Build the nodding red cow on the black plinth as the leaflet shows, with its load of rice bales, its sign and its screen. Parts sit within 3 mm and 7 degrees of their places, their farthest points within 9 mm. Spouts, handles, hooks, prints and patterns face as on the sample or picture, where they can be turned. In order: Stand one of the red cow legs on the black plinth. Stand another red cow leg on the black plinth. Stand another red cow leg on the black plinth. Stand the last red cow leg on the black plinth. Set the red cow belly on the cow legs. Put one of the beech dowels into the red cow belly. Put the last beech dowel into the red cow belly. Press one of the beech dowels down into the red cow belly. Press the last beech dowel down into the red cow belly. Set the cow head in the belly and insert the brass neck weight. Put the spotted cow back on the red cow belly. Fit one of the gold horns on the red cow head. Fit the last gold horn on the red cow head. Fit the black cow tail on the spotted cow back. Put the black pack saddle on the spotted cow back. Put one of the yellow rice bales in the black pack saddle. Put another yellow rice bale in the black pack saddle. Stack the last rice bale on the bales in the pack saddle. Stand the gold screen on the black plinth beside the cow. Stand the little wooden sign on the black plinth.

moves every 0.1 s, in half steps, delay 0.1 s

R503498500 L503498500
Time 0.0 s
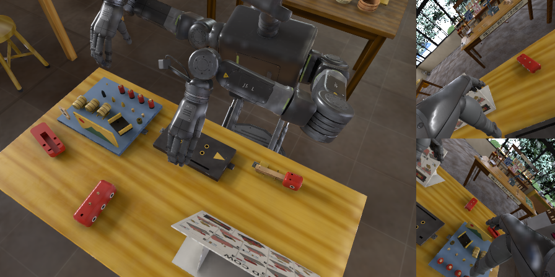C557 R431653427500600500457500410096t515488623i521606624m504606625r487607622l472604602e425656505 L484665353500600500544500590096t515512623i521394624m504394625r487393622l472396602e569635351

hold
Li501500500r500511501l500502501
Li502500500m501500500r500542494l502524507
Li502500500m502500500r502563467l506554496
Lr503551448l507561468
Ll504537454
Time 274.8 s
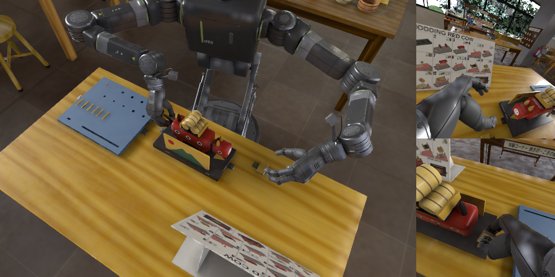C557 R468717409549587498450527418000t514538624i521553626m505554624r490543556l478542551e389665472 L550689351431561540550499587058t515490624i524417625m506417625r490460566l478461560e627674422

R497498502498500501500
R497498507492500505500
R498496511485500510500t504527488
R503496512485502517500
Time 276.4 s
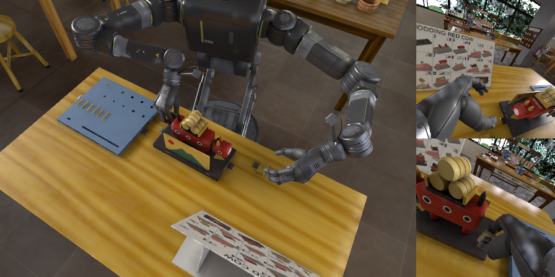C557 R471718410519597484446496416000t514538624i521553626m505554624r490543556l478542551e399661459 L550689351431561540550499587058t515490624i524417625m506417625r490460566l478461560e627674422

R500498504
hold
hold
hold
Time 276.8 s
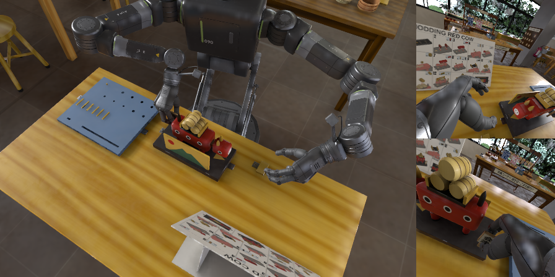C557 R471718411519597484446496416000t514538624i521553626m505554624r490543556l478542551e399661459 L550689351431561540550499587058t515490624i524417625m506417625r490460566l478461560e627674422

R501504502501498502500
R501510502503498505500
R502514503504498507500
R502514503503498505500t502526488
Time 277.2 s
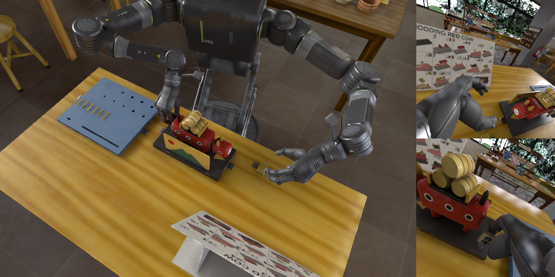C557 R471719411516598486447496415000t514538624i521553626m505554624r490543556l478542551e400661457 L550689351431561540550499587058t515490624i524417625m506417625r490460566l478461560e627674422

R499510503
hold
hold
hold
R499502503t501514495i500491496m500495497
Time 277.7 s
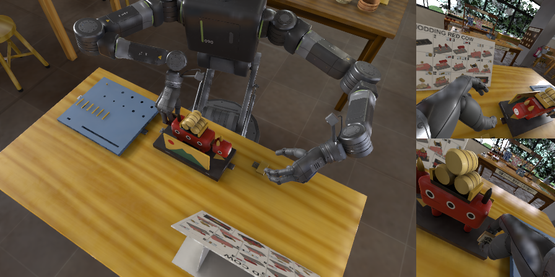C557 R471720411515598486448496415000t513538624i521553625m505554624r490543556l478542551e401662457 L550689351431561540550499587058t515490624i524417625m506417625r490460566l478461560e627674422

R500496504500500500500t501500500i500500501m500499500
Rt500499500i500501500m500501500
Rt500499500i499501500m500501500
Rt500498500i499501499m500502500
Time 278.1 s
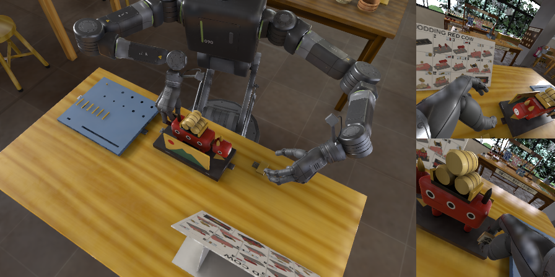C557 R471719411515598486448496415004t513536624i521554627m505556625r490543556l478542551e401661457 L550689350431561540550499587058t515490624i524417625m506417625r490460566l478461560e627674422

Rt500498500i499506500m500503500
Rt501492499i500513498m500509500r500499502l500499503
R499494503t501493500i502515497m501508500r500498506
R496476505t501495500i504511497r500499505l501498506
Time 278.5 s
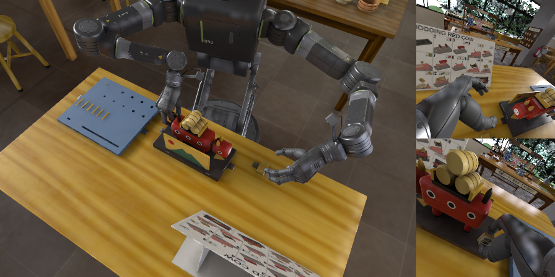C557 R471719411515598486448496415018t514530624i520563625m505563625r490541559l478541553e401661457 L550689351431561540550499587058t515490624i524417625m506417625r490460566l478461560e627674422

R490454506i503503500r500499503l500499503e498470511
R484430508r500500502e486454523
R477416508r500500502l500500502
R452422502t501500500i500498500r500500502
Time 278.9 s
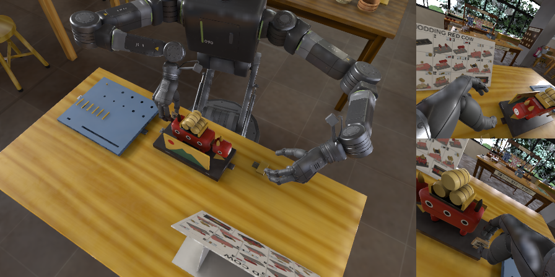C557 R469707412515598486448496415022t514528624i523566625m506565625r490541563l478540556e398654461 L550689351431561540550499587058t515490624i524417625m506417625r490460566l478461560e627675422

R424440496r500500502
R405452492r500500502l500500502
R402456491e455496590
R404458490r500499502
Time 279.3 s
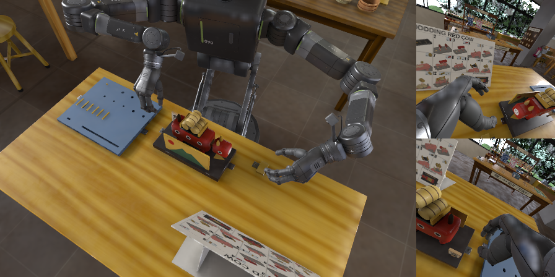C557 R451696410515598486448496415022t515528624i523565625m506565625r490541565l478540559e388652478 L550689351431561540550499587058t515490624i524417625m506417625r490460566l478461560e627674422

R404460490l501499501
R404464490
R409466491
R430482495
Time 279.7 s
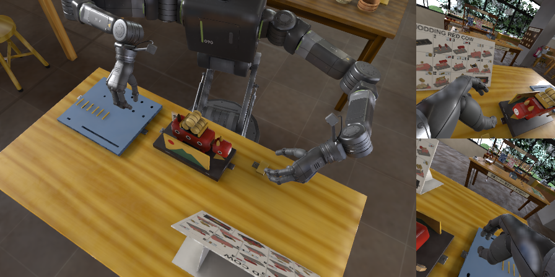C557 R432688408516598486448496415021t515528624i523565625m506565625r490540566l479539560e383654493 L550689351431561540550499587058t515490624i524417625m506417625r490460566l478461560e627674422

R454500498
R478504500
R493500500
hold
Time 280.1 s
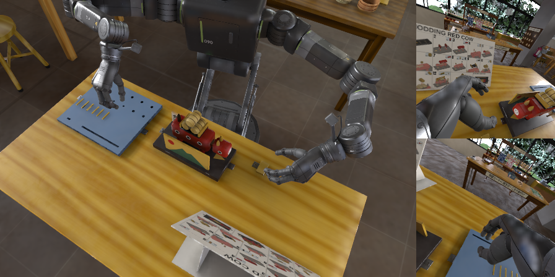C557 R426688407515598486448496415021t515528624i523565625m506565625r490540566l479539560e382655497 L550689351431561540550499587058t515490624i524417625m506417625r490460566l478461560e627674422

hold
hold
hold
hold
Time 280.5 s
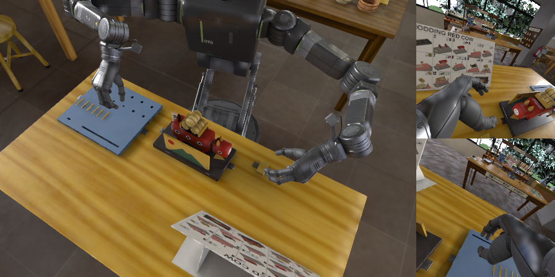C557 R426689407515598486448496415021t515528624i523565625m506565625r490540566l479539560e382655497 L550689351431561540550499587058t515490624i524417625m506417625r490460566l478461560e627674422

hold
hold
hold
hold
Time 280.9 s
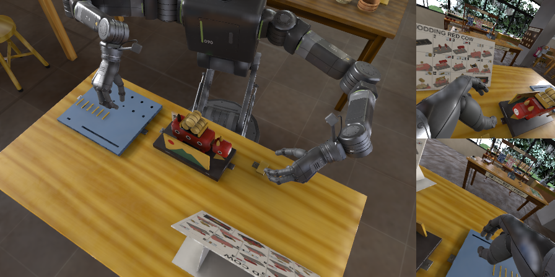C557 R426689407515598486448496415021t515528624i523565625m506565625r490540566l479539560e382655497 L550689351431561540550499587058t515490624i524417625m506417625r490460566l478461560e627674422

done
